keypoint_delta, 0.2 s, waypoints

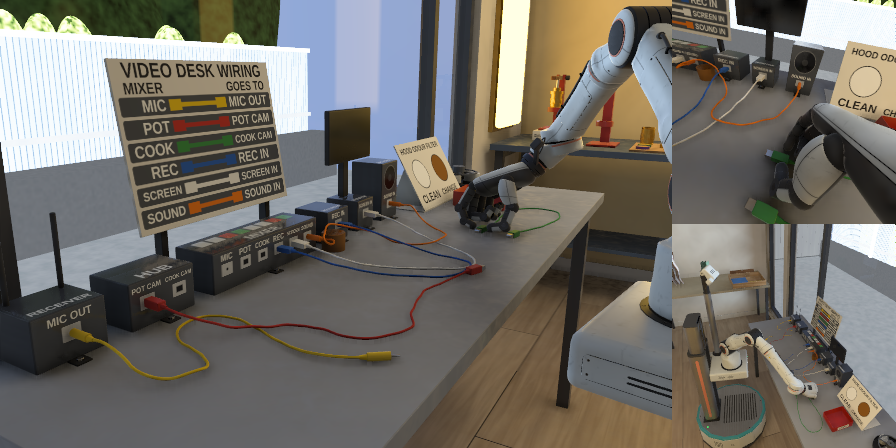R 354 375 1388, -26 90 -34, -79 1 61, 12, tips 24 43 154, 25 91 156, 9 62 105, -14 57 94, -30 56 85. Base. Camera 372, 0 25 97, 100 0 0

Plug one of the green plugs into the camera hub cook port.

R500502499497500503504500497t500502501i500498501m500500500r500501500l500500499 B500500500
